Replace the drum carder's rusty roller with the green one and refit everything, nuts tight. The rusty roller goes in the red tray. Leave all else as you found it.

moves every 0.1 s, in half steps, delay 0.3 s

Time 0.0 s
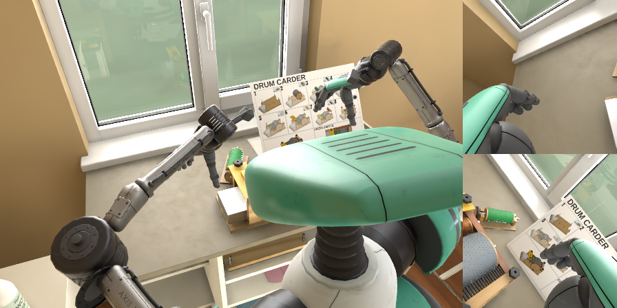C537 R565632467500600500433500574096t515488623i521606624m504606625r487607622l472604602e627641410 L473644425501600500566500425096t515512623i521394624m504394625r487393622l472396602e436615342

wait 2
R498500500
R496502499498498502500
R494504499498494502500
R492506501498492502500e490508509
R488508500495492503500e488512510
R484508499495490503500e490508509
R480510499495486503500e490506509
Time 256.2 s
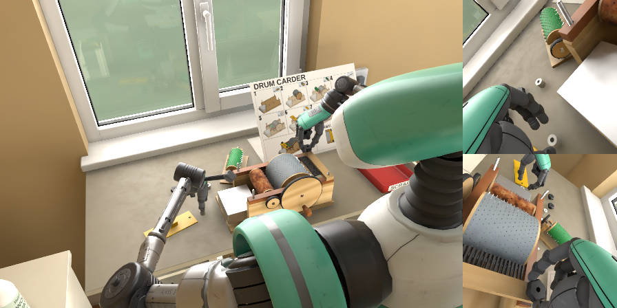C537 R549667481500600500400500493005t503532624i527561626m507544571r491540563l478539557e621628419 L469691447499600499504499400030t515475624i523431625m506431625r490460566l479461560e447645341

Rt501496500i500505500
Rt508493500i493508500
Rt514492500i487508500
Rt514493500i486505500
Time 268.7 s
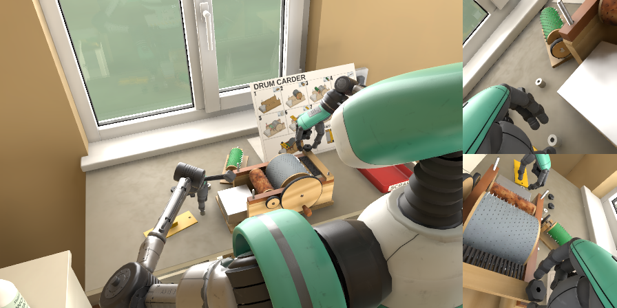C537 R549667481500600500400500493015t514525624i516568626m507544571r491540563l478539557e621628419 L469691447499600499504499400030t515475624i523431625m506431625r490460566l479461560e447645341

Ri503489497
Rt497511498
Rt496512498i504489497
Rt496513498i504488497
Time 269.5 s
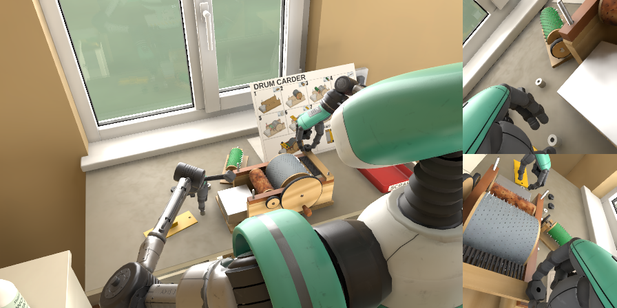C537 R549667481500600500400500493009t507530624i523564626m507544571r491540563l478539557e621628419 L469691447499600499504499400030t515475624i523431625m506431625r490460566l479461560e447645341

Rt497502500i503499500
Rt495499500i504502500
Rt496498500i504503500
Rt501496500i499506500
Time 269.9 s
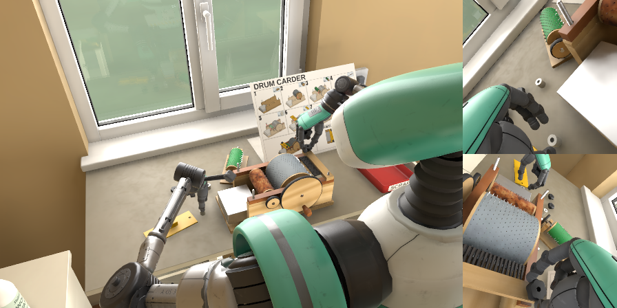C537 R549667481500600500400500493003t501534624i528559626m507544571r491540563l478539557e621628418 L469691447499600499504499400030t515475624i523431625m506431625r490460566l479461560e447645341

Rt509493500i492508500
Rt515492500i486508500
Rt514494500i487505500
Rt509501499i492498499
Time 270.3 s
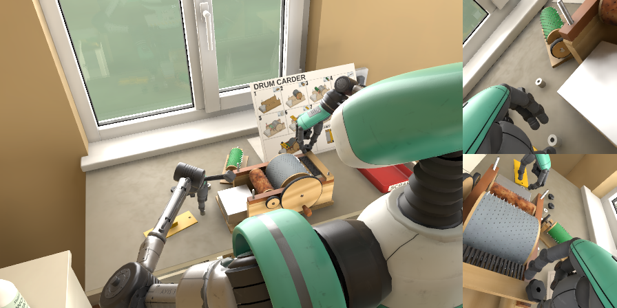C537 R549667481500600500400500493008t499530624i530564626m507544571r491540563l478539557e621628419 L469691447499600499504499400030t515475624i523431625m506431625r490460566l479461560e447645341

Rt504508498i497491498
Rt501512498i500487498
Rt498511498i501488498
Ri502489498
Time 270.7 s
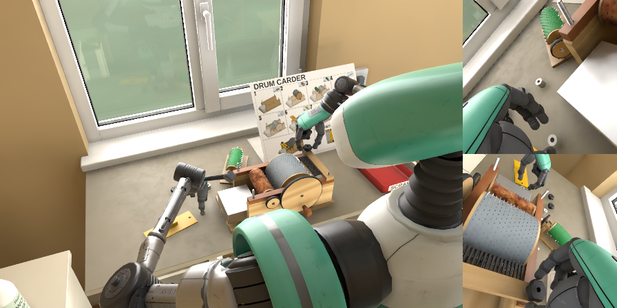C537 R549667481500600500400500493013t515527624i515567625m507544571r491540563l478539557e621628419 L469691447499600499504499400030t515475624i523431625m506431625r490460566l479461560e447645341

hold
Rt498511497i503489497
Rt498511497i504489497
Rt497512497i504489497
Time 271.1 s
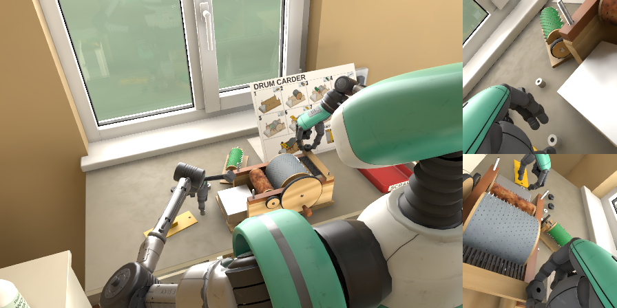C537 R549667481500600500400500493011t513528624i516565626m507544571r491540563l478539557e621628419 L469691447499600499504499400030t515475624i523431625m506431625r490460566l479461560e447645341

Ri503489497
Rt498512498i502489497
Ri501489497
Rt498501500i502499500
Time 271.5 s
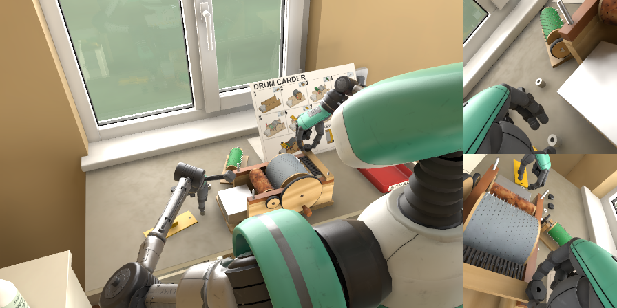C537 R549667481500600500400500493010t510529624i520565626m507544571r491540563l478539557e621628419 L469691447499600499504499400030t515475624i523431625m506431625r490460566l479461560e447645341

Rt498498500i503502500
Rt498497500i503504500
Rt499497500i500504500
Rt504496500i496504500
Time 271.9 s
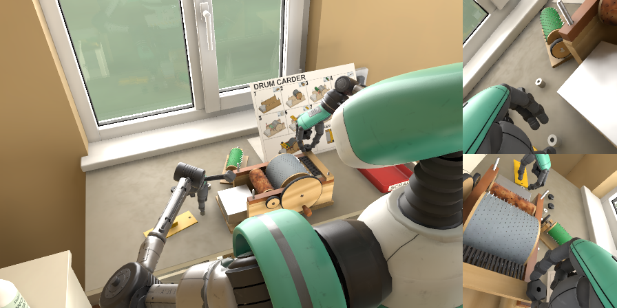C537 R549667481500600500400500493010t506529624i524564626m507544571r491540563l478539557e621628419 L469691447499600499504499400030t515475624i523431625m506431625r490460566l479461560e447645341

Rt507496500i492503500
Rt509497500i491502500
Rt506501500i494499500
Rt504506499i498493499
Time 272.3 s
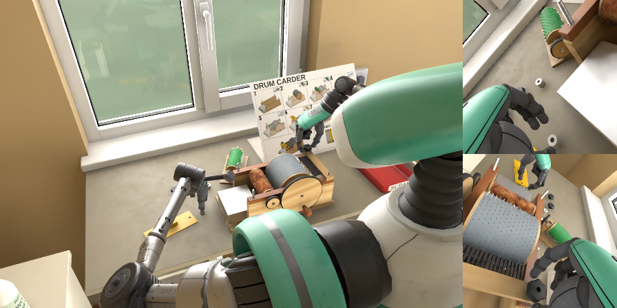C537 R549667481500600500400500493016t507525624i523569626m507544571r491540563l478539557e621628419 L469691447499600499504499400030t515475624i523431625m506431625r490460566l479461560e447645341

Rt502512498i500488498
Rt501513498i501488498
Rt499510498i502489498
Rt498510498
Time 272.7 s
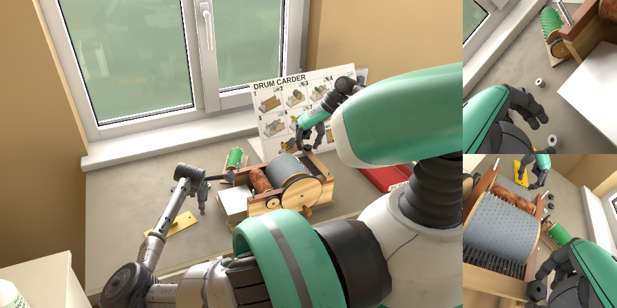C537 R549667481500600500400500493013t515527624i516567625m507544571r491540563l478539557e621628419 L469691447499600499504499400030t515475624i523431625m506431625r490460566l479461560e447645341

hold
hold
hold
Rt499510497i502489497
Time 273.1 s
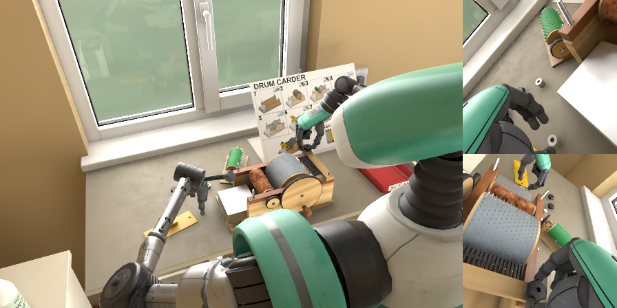C537 R549667481500600500400500493011t513528624i516566626m507544571r491540563l478539557e621628419 L469691447499600499504499400030t515475624i523431625m506431625r490460566l479461560e447645341

hold
hold
hold
Rt501507499i500493498
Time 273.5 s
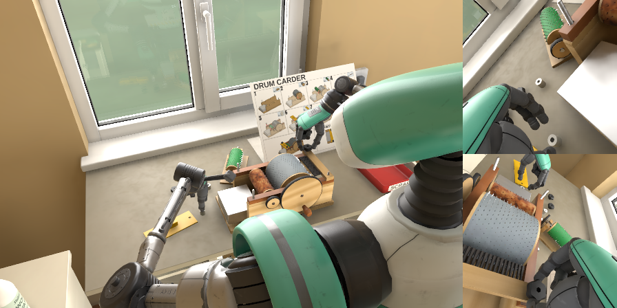C537 R549667481500600500400500493011t512528624i517565626m507544571r491540563l478539557e621628419 L469691447499600499504499400030t515475624i523431625m506431625r490460566l479461560e447645341

Rt501500500i500500499
Rt499495500i501505500
Rt500496500
Rt501497500i500503500
Rt502498500i498501500
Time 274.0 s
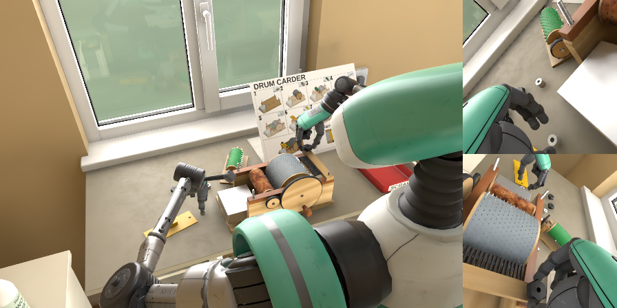C537 R549667481500600500400500493013t512527624i517566625m507544571r491540563l478539557e621628419 L469691447499600499504499400030t515475624i523431625m506431625r490460566l479461560e447645341

Rt503499500i497500500
Rt499500500i501500500
Rt500500501i499500500m500500502r500500501
Rt501500501m500500504r499500502l500500502
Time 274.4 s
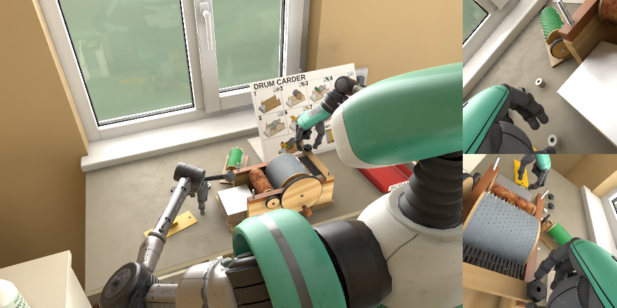C537 R549667481500600500400500493018t514523624i516570626m507544571r491540563l478539557e621628419 L469691447499600499504499400030t515475624i523431625m506431625r490460566l479461560e447645341

Rt502500500
Rt501505500i499495500r500500502l501500502
Rt501506500i500494500
Rt500505500i500494500r500500501
Rt500501499i500497499
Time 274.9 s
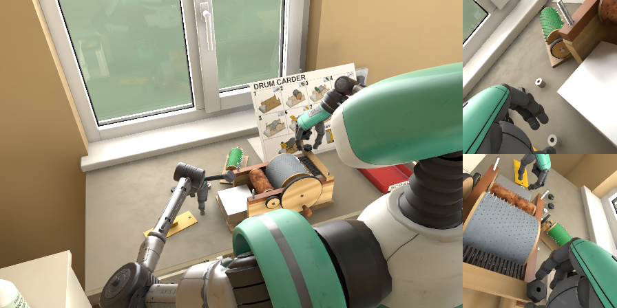C537 R549667481500600500400500493018t515524624i515570626m507544574r490540565l478539559e621628419 L469691447499600499504499400030t515475624i523431625m506431625r490460566l479461560e447645341

Rt500505498i500493498m500500499r500500499l500500499
Rt501508498i501491498m500500497r500500497l500500497
Ri501492498
Rm500500497r500500497l500500497
Rm500500497r500500497
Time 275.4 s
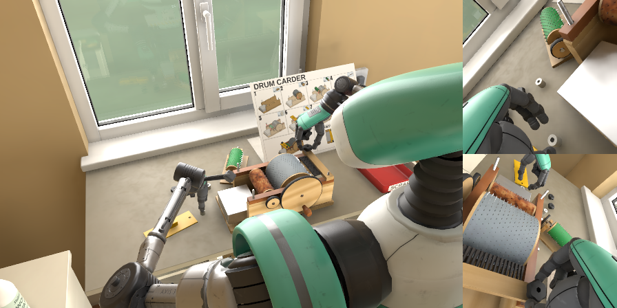C537 R549667481500600500400500492012t515527624i515566626m507544573r490540564l479539558e621628419 L469691447499600499504499400030t515475624i523431625m506431625r490460566l479461560e447645341

Rm500500497l500501498
Rm500500497r500500497l501501498
hold
Rm500500497r500501498l500501498
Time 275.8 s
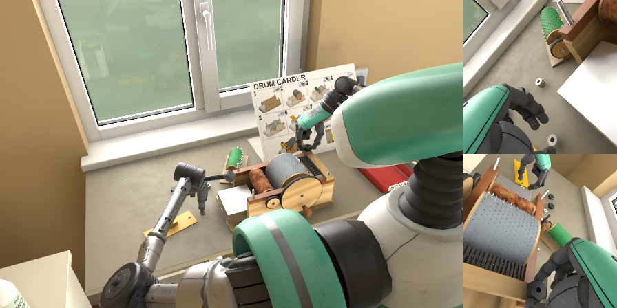C537 R549667481500600500400500492012t515528624i515566625m507544569r490540561l479540555e621628419 L469691447499600499504499400030t515475624i523431625m506431625r490460566l479461560e447645341

hold
hold
Rm500501498r499501499
hold
hold
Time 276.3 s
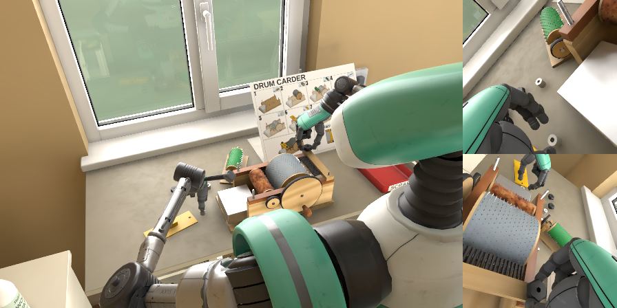C537 R549667481500600500400500492012t515528624i515566625m507544565r490541558l478541552e621628419 L469691447499600499504499400030t515475624i523431625m506431625r490460566l479461560e447645341

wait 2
Rt501504499i501496499m500500501r500500501l500500501
Rt500496500i500504500m500500502r500500502l500500502
Rt500495500i500505500m500500503r500499503
Rm500500503l501499502
Rr500500502
Rm500500502l501500502
Rt500501500i500499500r500500502
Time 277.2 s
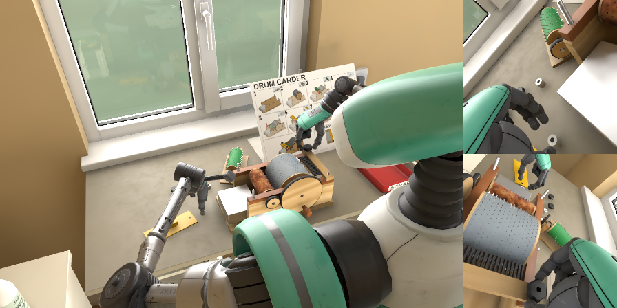C537 R549667481500600500400500493018t515524624i515570625m507545566r490541560l478541554e621628419 L469691447499600499504499400030t515475624i523431625m506431625r490460566l479461560e447645341

Rt500504500i500495500m500500502l500500501
Rt501509499i501491499
Rt501512498i501488498
Rt498510498r500500501l500500501
Ri502491498
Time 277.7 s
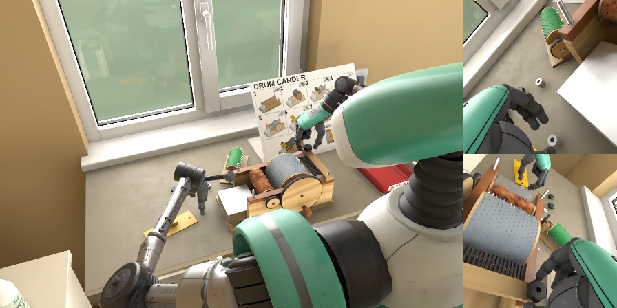C537 R549667481500600500400500493014t515527624i515567626m507545570r490541563l478541556e621628419 L469691447499600499504499400030t515475624i523431625m506431625r490460566l479461560e447645341

Rt497509498i504491498m500500501
Rt496510498i505490498
Rt495511498i505489497
Rt495512498i504489497
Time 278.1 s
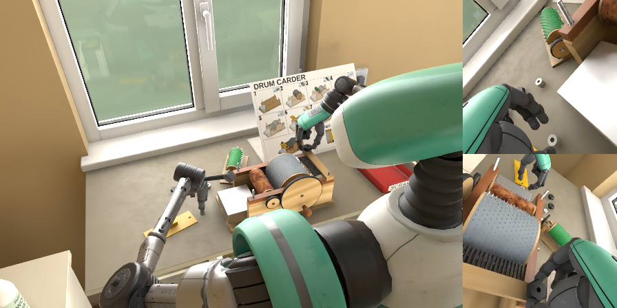C537 R549667481500600500400500493012t513528624i518566626m507545570r490541564l478541557e621628419 L469691447499600499504499400030t515475624i523431625m506431625r490460566l479461560e447645341

Rt496513499i503488498
Ri502488498
Rt500513499i501489498
Rt496503500i503498500
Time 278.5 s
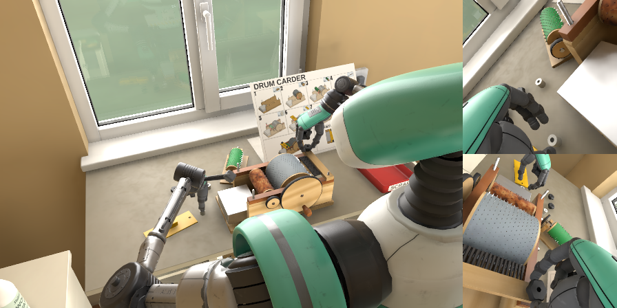C537 R549667481500600500400500493007t504531625i526562626m507545571r490541564l478541557e621628418 L469691447499600499504499400030t515475624i523431625m506431625r490460566l479461560e447645341

Rt495500500i504502500
Rt495499499i504503499
Rt500496499i500505499
Rt507493500i493508500
